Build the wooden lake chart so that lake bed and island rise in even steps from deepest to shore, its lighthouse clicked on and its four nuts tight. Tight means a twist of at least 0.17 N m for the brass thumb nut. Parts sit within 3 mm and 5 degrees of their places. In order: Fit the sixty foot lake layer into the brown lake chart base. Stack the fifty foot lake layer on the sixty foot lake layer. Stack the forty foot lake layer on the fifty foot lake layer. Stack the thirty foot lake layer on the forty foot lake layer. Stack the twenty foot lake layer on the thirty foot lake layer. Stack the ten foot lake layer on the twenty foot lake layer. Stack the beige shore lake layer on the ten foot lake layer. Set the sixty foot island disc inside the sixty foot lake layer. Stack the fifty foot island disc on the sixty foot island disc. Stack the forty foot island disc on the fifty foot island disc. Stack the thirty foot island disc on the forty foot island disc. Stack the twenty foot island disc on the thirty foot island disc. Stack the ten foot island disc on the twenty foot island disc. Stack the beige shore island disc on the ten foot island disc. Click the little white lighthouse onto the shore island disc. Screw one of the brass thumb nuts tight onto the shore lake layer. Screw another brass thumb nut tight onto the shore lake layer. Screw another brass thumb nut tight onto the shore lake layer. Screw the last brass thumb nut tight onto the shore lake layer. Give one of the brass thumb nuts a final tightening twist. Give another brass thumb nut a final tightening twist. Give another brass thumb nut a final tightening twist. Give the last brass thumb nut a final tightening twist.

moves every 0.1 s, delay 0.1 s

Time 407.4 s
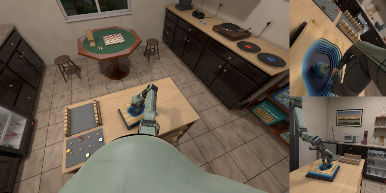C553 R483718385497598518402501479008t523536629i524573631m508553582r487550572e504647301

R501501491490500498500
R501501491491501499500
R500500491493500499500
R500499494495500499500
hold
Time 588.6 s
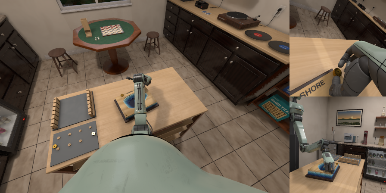C553 R498682412496600507541496591016t522532629i523581631m508552589r487548580e494651296

R500500501499468495500
R500500501500467496500
R501500501500468496500
R500500501501468494500
R499500500502467493500
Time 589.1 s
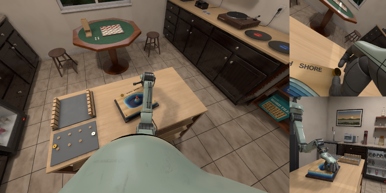C553 R498682413503600505480495598016t522532629i523581631m508552590r487548580e500650298

R499500500504467491500
R500500500505467491500
R500500500506467492500
R499499500508466493500
R500500499508466494500
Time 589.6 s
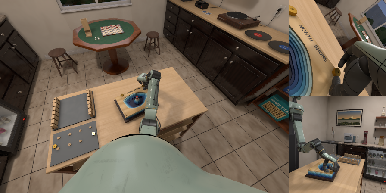C553 R498682413512597520425496566016t522532629i523581631m508552590r487548580e505646302

R500500500508466495500
R500500501507466497500
R500501500504467499500
R500502500502469500500
R500502500500473500500
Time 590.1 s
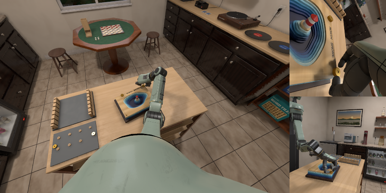C553 R497682414499593537400496507016t522532629i523581631m508552590r487548580e511639310

R500502500498478500500
R500501500497481500500
R500501500498487500500
R499500500499492499500
R499500500499496499500
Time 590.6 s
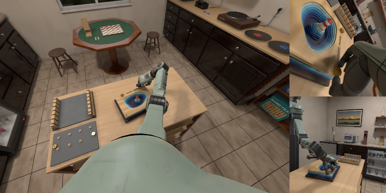C553 R496683414486594532404495472016t522532629i523581631m508552590r487548580e515622324

R500500500
hold
hold
Rt500501500i500499500
R500500499500501500500t500504500i500495500
Rt500505500i501495500
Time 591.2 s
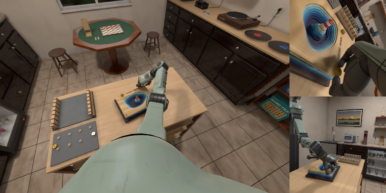C553 R496683414486594531405496470015t522532629i523581631m508552590r487548580e515620326

R500500500500501500500i501495500
Ri501495500
Rt500499499i500498499m500500499
R500501500500502500500t500501498i500496497m500500497r500500497
R500501500501504500500t501505497i501494496m500499496r500500496
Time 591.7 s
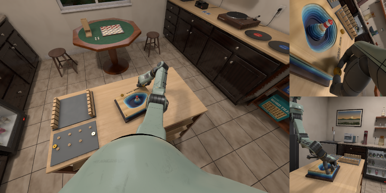C553 R496683414487594531404496472010t522535628i524576631m508552589r487548580e515621326

R501500500502509501500t501505498i501495498m500500496
R501500500502516501500t501503500i501496500m500500496r500500496
R501500500501521500500m500500496
R501500499501525500500t500503499i500495498m500500496r500500497
R501501500499529500500t500504498i500494497m500500496r500501497
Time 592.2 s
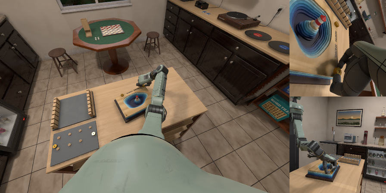C553 R497683414496593536400496499007t523537628i524575631m508552583r487548574e513633317

R501501500497533501500t501505498i501493497m500500496r500501497
R501500500495534502500t501506498m500500496r500501497
R501500500493534503500m500501497r500501497
R501501500492534505500
R501501500492534506500m500502499r500501498
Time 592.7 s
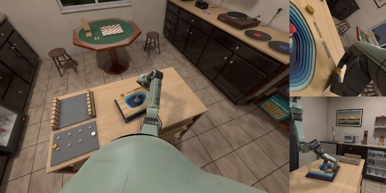C553 R498683413511596524419495558007t522537628i524575631m508553577r487550569e507645304

R501501500493533508500t501506498i502491496m500501499r500502499
R501501499494533509500
R501501499495533509500
R501501499496533508500
R501501498498532507500
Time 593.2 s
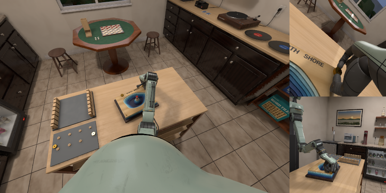C553 R498683413504600506470495595008t523537628i524575631m508554576r487552568e502649299

R500501498499532505500
R500501498500532504500
R500501498501532505500
R500501498501532506500
R500501498502532506500
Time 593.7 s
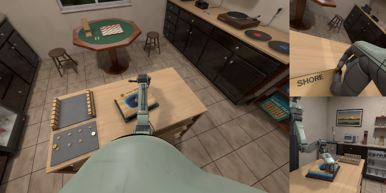C553 R498684412495600507537495593008t523537628i524575631m508554576r487552568e496651295

R499501499503532506500
R499501498504532505500
R499501498505533505500
R499501499505534504500
R499501499504534503500
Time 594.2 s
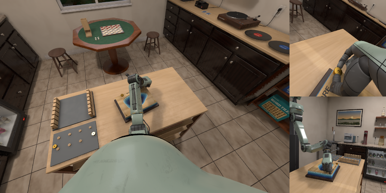C553 R498684412493598520585495553008t523537628i524574631m508554576r487552568e489649298

R498500499503534502500
R498500500502534501500
R498500500501533500500
R499500500500530500500
R499500501499526500500
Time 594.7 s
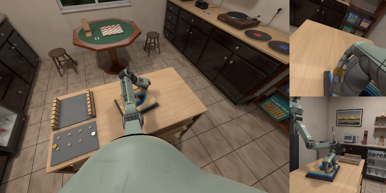C553 R497684412505597525600496498008t523536629i524574631m508554576r487552568e483641309

R499500501499523500500
R500500501499519500500
R500500501498513501500
R500500501498508501500
R500500500499504500500
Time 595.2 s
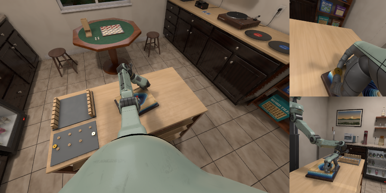C553 R497684412512597520593495464009t523536628i524574631m508554576r487552568e479624323

hold
hold
R501499500t500505498i500494498
R501498500500499500500t500502499i500498499
R500498500t500500499i500501500
R500498500501499500500t500499500
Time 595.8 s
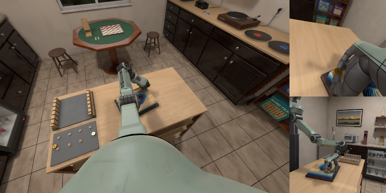C553 R497684412513597519593495463009t522536629i524574631m508554576r487552568e479622325

R500498500501498500500i500501500
R500498500500495500500t500499500
R500499500501490500500t500497500i500503499
R501499500501485500500t501495499i500505499m500499503r500499503
R501499500501480500500t500497500i499505500m500498508r500498506
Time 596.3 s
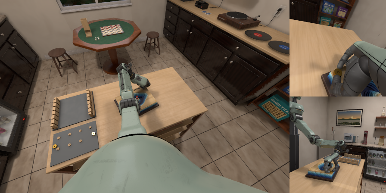C553 R497683412511597521596495471012t522534629i524576631m508554576r487552568e479627321

R501500500501476500500m500498509r500499506
R501501499501471500500i499501500m500499508r500499506
R501500499500468500500t500501500m500500506r500499506
R502500500498466499500r500498505
R501500501497465499500
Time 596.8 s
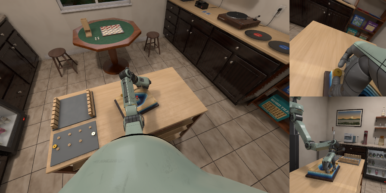C553 R497683412500597524598496519016t522531629i523581630m508552587r487550576e485644305

R501500501496466498500m500501501
R501500501496466497500
R501500501495467496500
R501500501495468495500
R500500501496468494500
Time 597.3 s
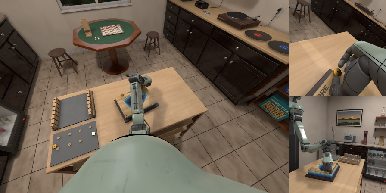C553 R498682412493599512566496575016t522532629i523581630m508553589r487548579e492650297

R500501501497467494500
R500500501498467494500
R500499501499468495500
R500500501500468496500
R500500501500468496500
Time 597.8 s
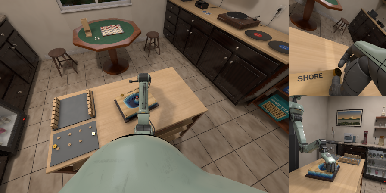C553 R498682412500600504509496600016t522532629i523581630m508553589r487548579e498650297

R500500500501468494500
R500500500503468493500
R500500500504467492500
R500500500505467491500
R499501500507467491500
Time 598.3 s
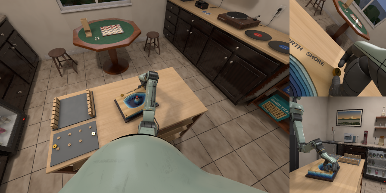C553 R498682413509599511449495586016t522532629i523581630m508553589r487548579e503648301

R499500501508466492500
R500500500508466494500
R500500500508467496500
R500500499506466498500
R500501500504466499500
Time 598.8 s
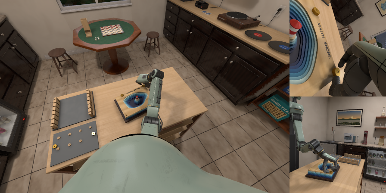C553 R498682414509594532407496537016t522532629i523581630m508553589r487548579e508644305

R500501501502469500500
R500502500499474500500
R500502500498478500500
R500501500498482500500
R500500500498487500500
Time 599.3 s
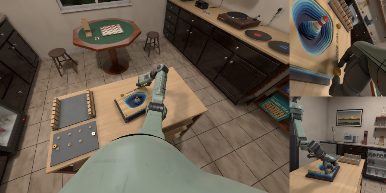C553 R497683414490593535401496483016t522532629i523581630m508553589r487548579e514628320

R499500500498492499500
hold
R500500499500499500500
hold
hold
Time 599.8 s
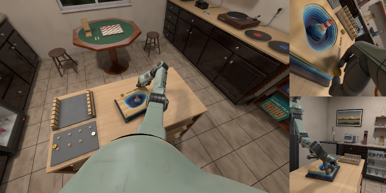C553 R496683414486594531405496470016t522532629i523581630m508553589r487548579e515620326

R500500500500501500500t500501500i500499500
Rt500505500i501495500
R500500500500501500500
Ri501495500
R500500500500501500500t500498500i500495500
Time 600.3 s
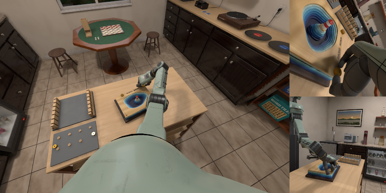C553 R497683414486594532404496471011t522534629i524577630m508553589r487548579e515621326

Rt500500499i500498499
R500501500500502500500t501504498i501496498m500500496r500500497
R501501500501504500500t501507497i501494497r500500496
R501500500501510500500t501504498i501497498m500500496
R500500499502516500500t501504498i501496498m500500496r500500497
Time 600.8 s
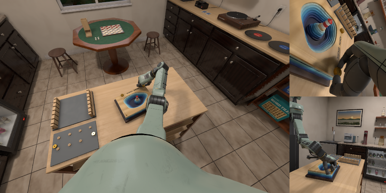C553 R497683414487594533403496474010t522535628i524575630m508553586r487548577e514623324

R500500499502522500500t502505498i501495498m500500496r500500497
R500500499500527501500t502506497i500494497m500500496r500500497
R500500499498531501500i500494498m500500496r500501497
R501500500497535501500t501507498i501492498m500500496r500501497
R501500500495535502500t501506498m500500497r500501497
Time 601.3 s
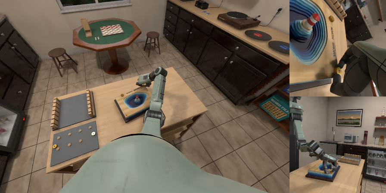C553 R497683414503594535402496518008t522537628i524575630m508553580r487549572e510640310

R501500500493534504500t501506498m500501497r500501497
R501501500492533506500
R502501499492533507500t501507497i501491496r500501498
R502501499493533508500r500502499
R501501499494534509500
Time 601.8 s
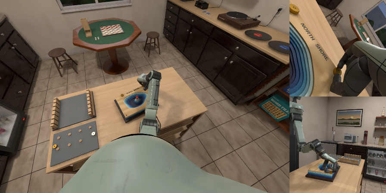C553 R498683413511598516433495574007t522538628i524575631m508554576r487550568e505647302

R501501499495533509500
R501501498497533508500
R501501498498533507500
R501501498499533505500
R501501498500532504500
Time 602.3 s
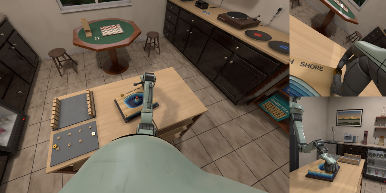C553 R498683412500600504490496599008t522537628i524575631m508554576r487552567e500650297

R500501498501532504500
R500501498502532505500
R500501499502531506500
R501501499502524505500
R501500499502517503500
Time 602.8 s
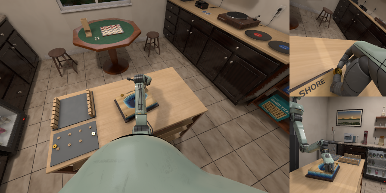C553 R498684412494599509549496587008t522537628i524575631m508554576r487552567e494651296

R501500499501509501500t500506498i501492497
Ri501493497
R500500500t500505498i501494497
Rt500506498i501493497
Rt501509497i502490496r500499501
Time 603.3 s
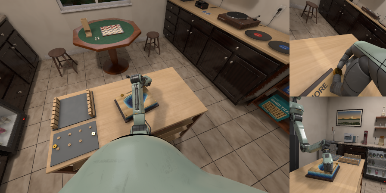C553 R498684412493599512562495578008t522536628i524574631m508554576r487552567e493651296

R500500500500500501500t501516493i503485492m500500501
R500500500500501501500t502520490i504481489
R499500500501503501500t502518492i504482491
R499500500501507501500t501514494i502486493m500500498r500501498
R499500500502512502500t501510496i499489495
R499501500503517502500t502512495i498488493
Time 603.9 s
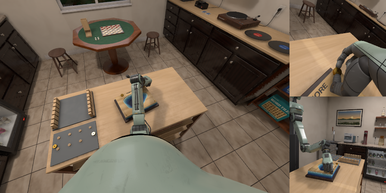C553 R498684412492599513567496574008t522537628i528574631m508554576r487551568e492651296

R500501499503519502500t502509496i501490495
R500501499503518502500t502510496
R500501500502514502500t501512495i502488494m500500501r500500501
R500500500501509501500t501509496i502491495
Rt501512495i502489494
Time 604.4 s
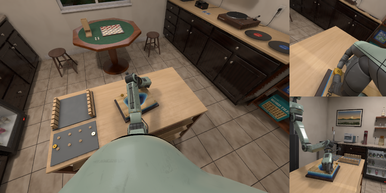C553 R498684412494598521587495550008t522536628i524574631m508554575r487552566e489649299

R500500500500501500500t501510496i502490495
hold
Rt501509497
hold
hold
R500500500500503500500
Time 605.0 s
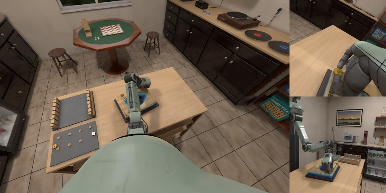C553 R498684412494598521588495546008t522536628i524574631m508554576r487552567e488649299

R500500500501507500500
R499501499502513501500
R499500499502518501500
R499500500501519501500
R499500500501519500500
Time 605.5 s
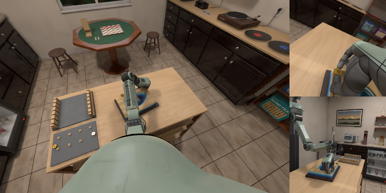C553 R497684412498597524597495526008t522536628i524574631m508554576r487552567e486646302

R499500500501515500500t502511496
R500500500500509500500
R500500500500504500500t502513495i502488494
R500500500t501510496i502491495
hold
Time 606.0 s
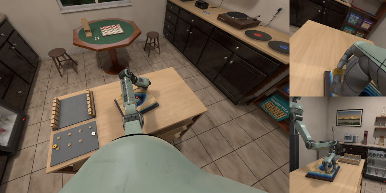C553 R497684412503597525600495506008t522536629i524574631m508554576r487552567e483641308

hold
hold
R500500500500504500500
R500500500500508500500
R499500500500514500500
R499500500500518500500
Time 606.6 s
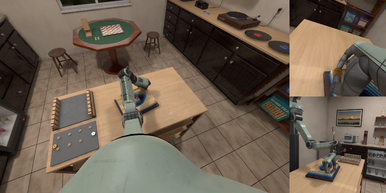C553 R497684412505597525600495498008t522536628i525574631m508554576r487552567e482639310

R499500500499520500500
R499500500498519500500i501490495
R500500500499513501500
R500500500499508501500i501490496
Ri502490495
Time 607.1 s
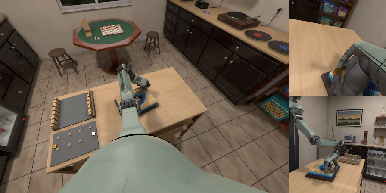C553 R497684412512597521594496467008t522536628i524574630m508554576r487552567e479626322

R500500500500501500500t501511496
hold
Rt501509497i501491496
Rt501507497i501493497
R500499500500499500500t500502499i500497499
Rt500499500i501500500
R500498500500499500500i500501500
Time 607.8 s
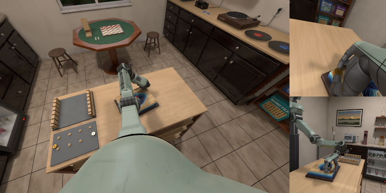C553 R497684412512597520594495466009t522536628i524574631m508554576r487552567e479624323

Rt500499500
Rt500499500i500501500
R500499500500499500500t500497499i500503499
R500499500501498500500t500495500i500505499
R500500500501495500500t500496500m500499503r500499502
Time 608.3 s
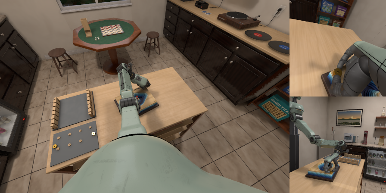C553 R497683412512597520594495467012t522534629i524577631m508554576r487552567e479625323

R500499500501489500500t500499500i499503500m500499507r500497507
R500498499501482500500t500501500m500500507r500497508
R501499499501477500500m500500507r500498508
R501500500501473499500m500500507r500499505
R501500500500469499500r500500504
